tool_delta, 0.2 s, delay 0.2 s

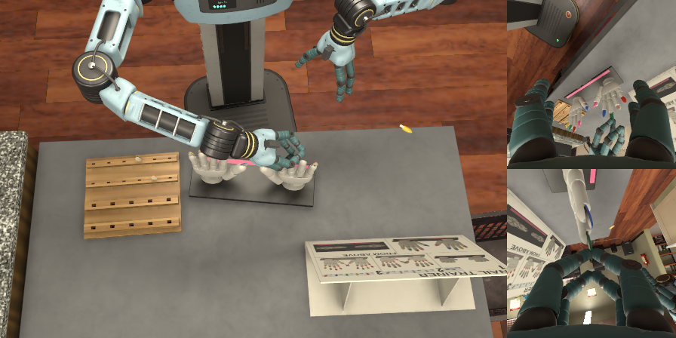R 95 1209 504, 78 61 12, 0 -20 98, 0, tips 18 -6 131, 19 7 131, -19 6 130, -19 -4 130. L 168 1169 687, -19 96 -18, 71 0 -71, 112, tips 18 66 131, 19 -66 131, -19 -66 131, -19 66 131. Base. Camera 1445, 0 93 36, 100 0 0

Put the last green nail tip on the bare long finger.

R509498509500500500500t501522487i500466475m500468478r500531477 L500500500500500500500t500499500i500500500m500500500r500500500 B500500500
